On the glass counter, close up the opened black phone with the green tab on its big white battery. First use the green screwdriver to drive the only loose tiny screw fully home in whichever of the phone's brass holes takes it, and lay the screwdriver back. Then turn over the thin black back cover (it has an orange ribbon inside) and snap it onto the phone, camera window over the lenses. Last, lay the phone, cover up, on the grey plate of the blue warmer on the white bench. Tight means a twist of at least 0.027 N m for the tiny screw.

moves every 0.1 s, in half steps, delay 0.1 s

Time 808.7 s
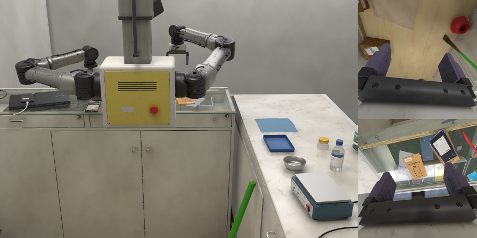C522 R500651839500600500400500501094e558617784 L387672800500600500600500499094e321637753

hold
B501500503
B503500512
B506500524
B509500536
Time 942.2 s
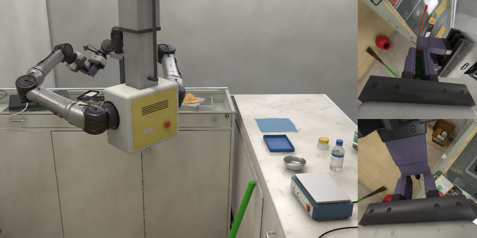C522 R379660823449571452431500573017e483639854 L377656821550573547553431550011e328650727

R500500500500500500493
hold
R501500498500500500496
hold
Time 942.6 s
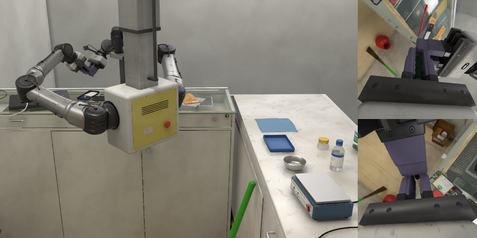C522 R379660823448571452431500573012e483639854 L377656821550573547553432550011e328650727

R500500500500500500496
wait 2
L500500500500498500517
hold
L500500500500500500500
R501500498 L499498502
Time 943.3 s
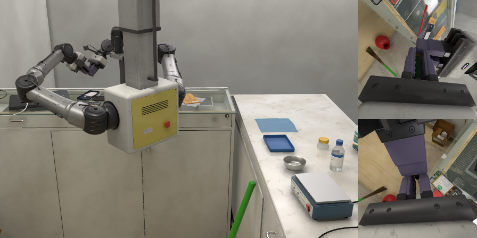C522 R379660824448571452431500573011e483639854 L376656821549573547553432550018e328650727

hold
hold
hold
hold
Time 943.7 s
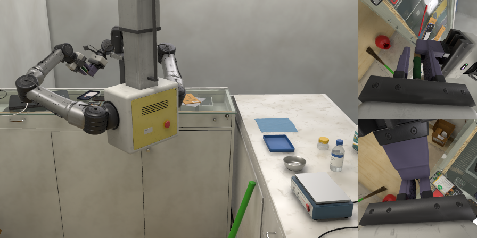C522 R379660823448571452431500573011e483639854 L376656821550573547553432550028e328650727

R503504503 L495492495
R506510508 L489482487
R512520516e515506504 L477466477
R518528524502498499500 L469456471
R526536540511492499500 L465454468504502501500
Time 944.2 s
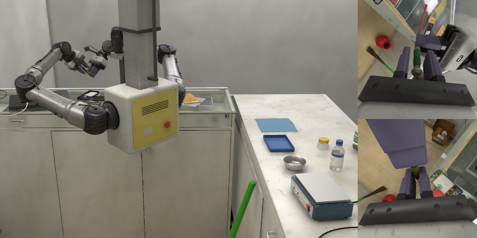C522 R381663825448571452431500573011e486641855 L373651818550573547553431550028e327648724

R532544556519486497500 L465460468510508503540
R535550576528478495500 L466478474521518506540
R539554587535474493500 L470496481533528509540
R541556594538470492500e509512505 L471514486544536514540
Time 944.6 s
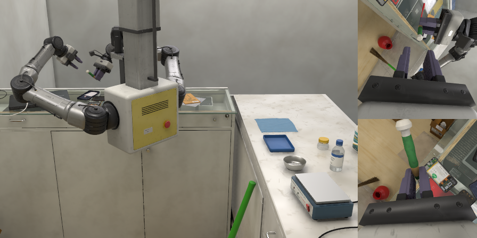C522 R387672838456579457423491563011e489645857 L366644812552569550559428538033e324651718

R542556596538468492500e507508504 L473522486551540518540
R540556596536468489500e503510503 L472528488557540520540
R540556596534466489500e499514504 L472528488559540520535
R540556596533466486500e497514503 L470528488560536523500e487570472
